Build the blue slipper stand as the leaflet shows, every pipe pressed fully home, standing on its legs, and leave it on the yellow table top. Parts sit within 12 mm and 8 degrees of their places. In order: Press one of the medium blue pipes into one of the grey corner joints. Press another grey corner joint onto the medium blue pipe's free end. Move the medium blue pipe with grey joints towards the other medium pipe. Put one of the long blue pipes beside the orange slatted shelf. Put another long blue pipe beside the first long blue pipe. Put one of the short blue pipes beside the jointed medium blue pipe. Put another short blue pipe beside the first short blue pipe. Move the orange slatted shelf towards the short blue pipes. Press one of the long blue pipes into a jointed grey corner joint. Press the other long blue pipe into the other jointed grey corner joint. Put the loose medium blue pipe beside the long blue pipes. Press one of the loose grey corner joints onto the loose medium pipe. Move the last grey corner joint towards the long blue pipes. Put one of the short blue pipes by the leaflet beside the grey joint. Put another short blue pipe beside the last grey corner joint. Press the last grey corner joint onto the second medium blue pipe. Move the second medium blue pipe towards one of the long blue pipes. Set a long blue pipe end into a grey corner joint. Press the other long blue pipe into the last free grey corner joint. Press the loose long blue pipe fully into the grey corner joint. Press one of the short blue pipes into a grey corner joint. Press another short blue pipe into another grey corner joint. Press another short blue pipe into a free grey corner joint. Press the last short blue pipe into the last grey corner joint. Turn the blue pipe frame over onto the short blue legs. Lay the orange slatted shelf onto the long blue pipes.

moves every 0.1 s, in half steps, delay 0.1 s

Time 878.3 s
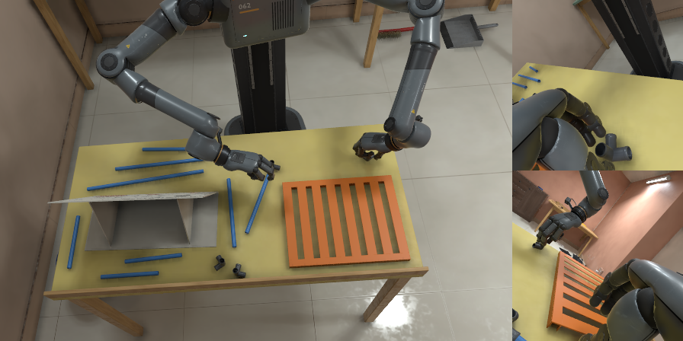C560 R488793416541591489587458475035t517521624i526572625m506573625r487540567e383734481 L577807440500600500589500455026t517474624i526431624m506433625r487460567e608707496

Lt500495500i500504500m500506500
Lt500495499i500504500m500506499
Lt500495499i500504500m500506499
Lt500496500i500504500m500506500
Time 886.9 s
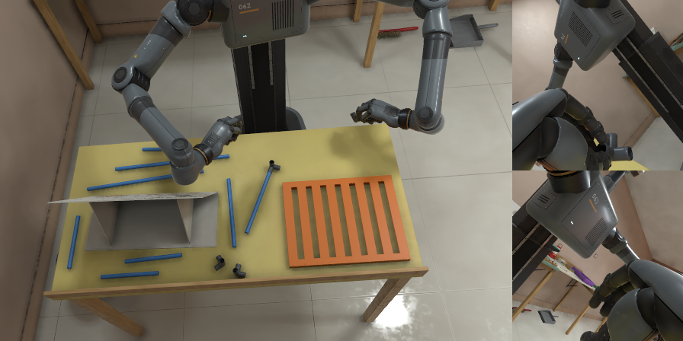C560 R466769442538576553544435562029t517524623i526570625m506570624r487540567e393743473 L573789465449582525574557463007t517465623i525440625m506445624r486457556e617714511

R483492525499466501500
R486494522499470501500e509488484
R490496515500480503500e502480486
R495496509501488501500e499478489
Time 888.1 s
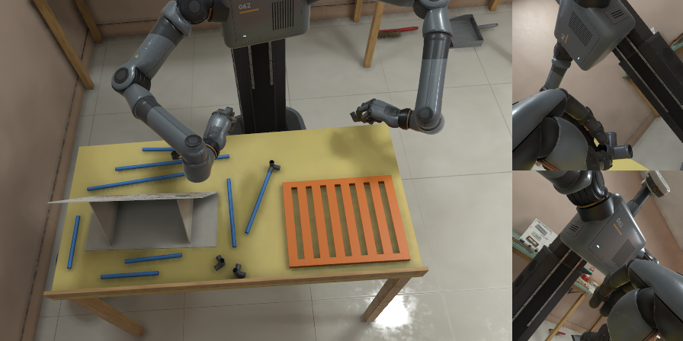C560 R462768447524577559529436571029t517524623i526570625m506570624r487540567e395739469 L573789465449582525574557463006t518466624i525440624m506446624r486457556e617714511

Lt502483494m500507497 B482500500
B467500500
B460500500
B464500501
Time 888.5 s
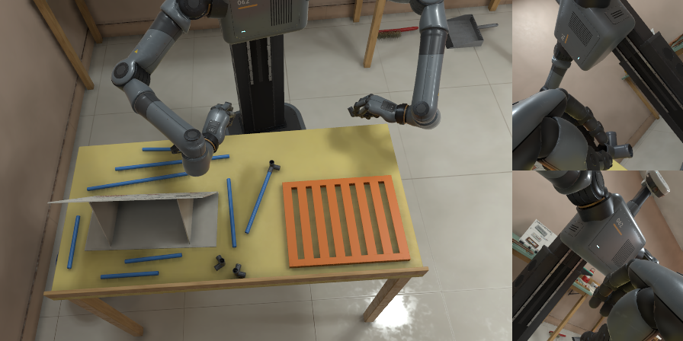C560 R459768459524577560529436571029t517524623i526570625m506570624r487540567e392739480 L570789476449582525574557463000t519457621i524446623m506450622r486457556e614714522

R499498504 Lt500489496i500504499m500504499 B477500501
Lt498506503i500496502m500497503r500503511 B492500505
Lt498503503i500499502m500498503 B501500519
R504504490 Lt499502502i500501501 B502500538
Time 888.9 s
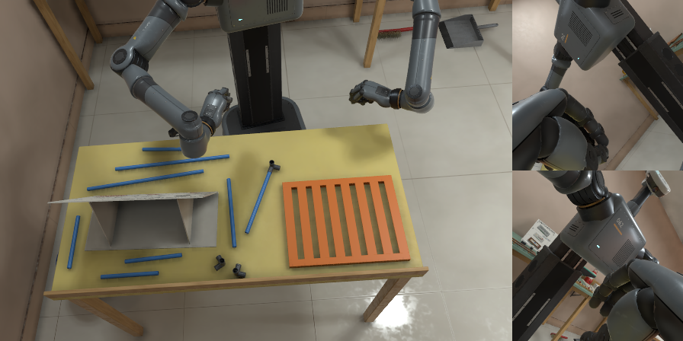C560 R460768464523577560528436571029t517524623i526570625m506570624r487540567e392739484 L571789483449582524574557465000t517459623i524443624m506449624r487460564e614714530

L504500504t499498500i500504500 B500500552
L502496510t500498500i500505500 B500500491
Lt501493498i500503499m500504498r500499499
R487504494 L487498491t502485494i500506497m500507496r500500497
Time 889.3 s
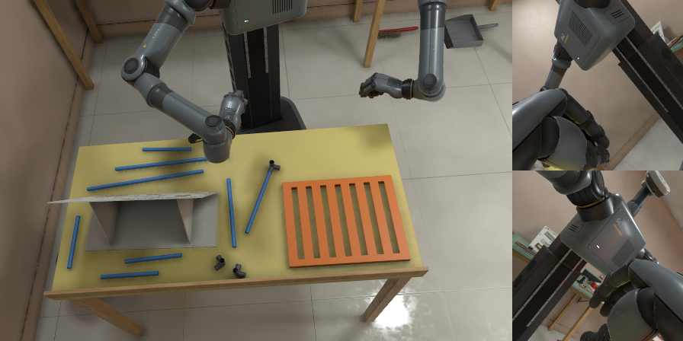C560 R464767465521577560527437573029t517524623i526570625m506570624r487540567e394739482 L574789486447582522575557466000t517458624i524447625m506449625r487460567e615714533

R481508488 Lt502482493i499507497m500508496
Lt502481492i499509496m500508495r500500497
L516502509m500508496r500500497
R510496506 Lt502484492i499509496m500507496r500500497
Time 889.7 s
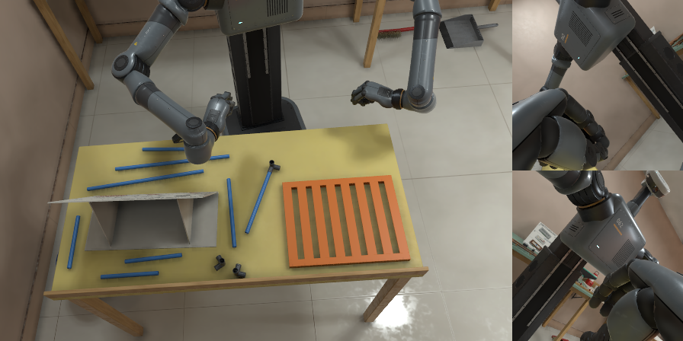C560 R462767464522577560527436572030t517524623i526570625m506570624r487540567e394739482 L573789484448582523575557466000t517455623i524446624m506451623r487460563e615714532

Li499508497r500500497
Lr500500497
Lt502485493i499507497
Lm500506497r500499497 B500500500
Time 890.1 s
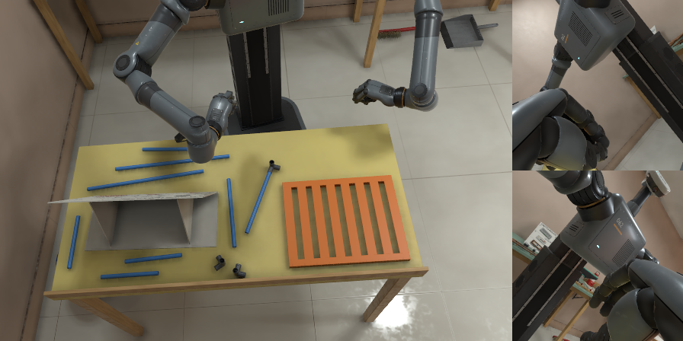C560 R461768463522577560527436572030t517524623i526570625m506570624r487540567e394739482 L572789484448582523575557466000t517455622i524446624m506451623r487460559e615714532

hold
Lt501486493
Li499506498m500505497r500499499
Lr500499499
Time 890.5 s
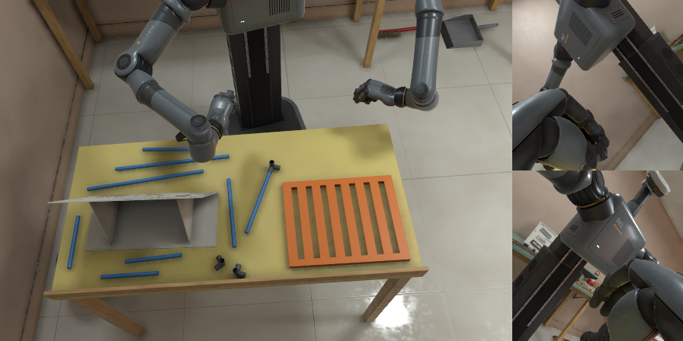C560 R462768463522577560527436572030t517524623i526570625m506570624r487540567e394739482 L572789485448582523575557466000t517455622i524446624m506451624r487459557e615714533

Lt501487493r500498499
Lt500495497i500502499m500501499r500499498
Lt500503500i500498501m500498502r500499498
Lr500500501
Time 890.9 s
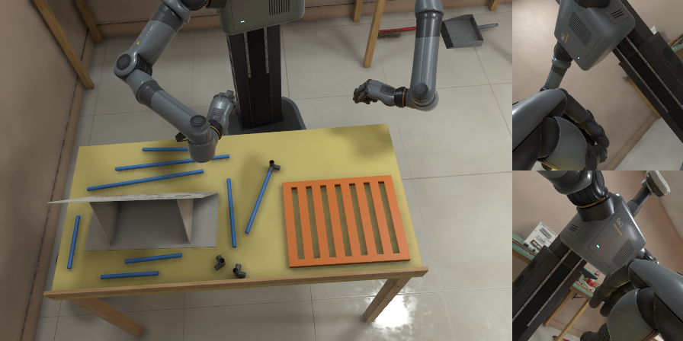C560 R462768463522577560527436572030t517524623i526570625m506570624r487540567e394739482 L573789485448582523575557466000t517457621i524445624m506450624r486457555e615714533

Lm500498501r500501503
Lt500499499i500501499m500500499r500502505
Lt500491497i500506498m500504498
Lt501485493i499509496m500507496r500500501
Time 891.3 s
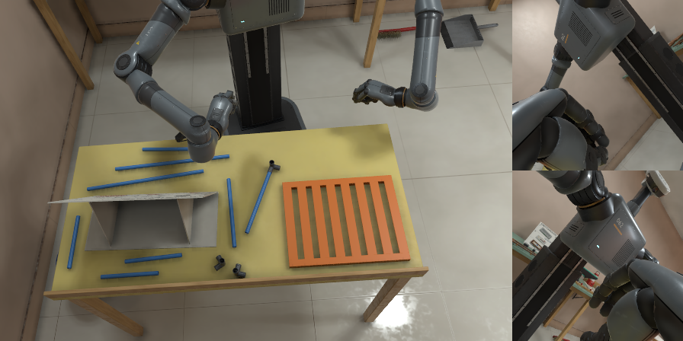C560 R462768463522577560527436572030t517524623i526570625m506570624r487540567e394739482 L573789485448582523575557466000t517456621i524445624m506449624r487459560e615714533

Lt501489496i499507498m500505498r500499498
Lt500498499i500502499m500501499
Lt500503501i500499500m500499501r500499498
Lm500499501r500500501
Lr500501502
Lt499501500i500501500
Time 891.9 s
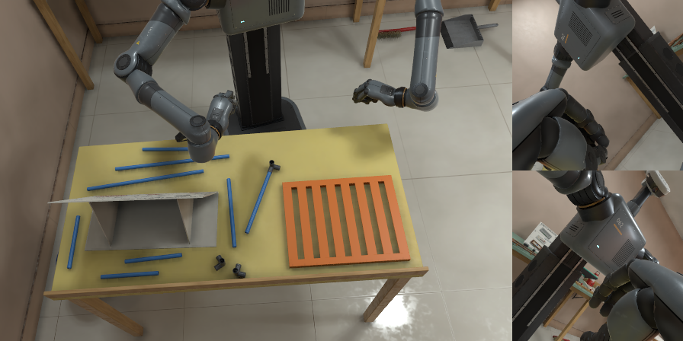C560 R462768463522577560527436572030t517524623i526570625m506570624r487540567e394739482 L572789485448582523575557466000t517457621i524444624m506448625r487458558e615714533

Lt499500500r500501502
hold
Li500501500
Lr500500501
Lm500501499
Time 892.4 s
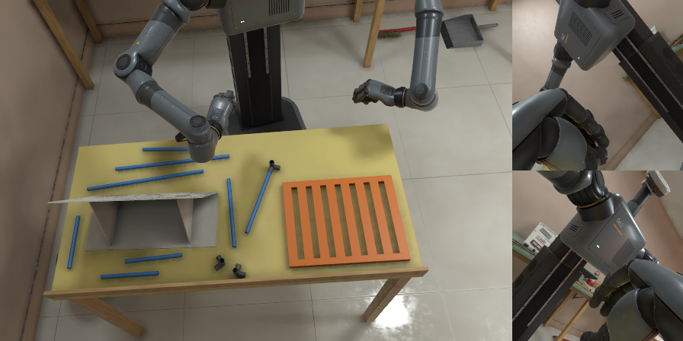C560 R462768463522577560527436572030t517524623i526570625m506570624r487540567e394739482 L572789485448582523575557466000t516457621i524445625m506448625r487459560e615714533

Li500502499
Lt499499500
Lt499499501
hold
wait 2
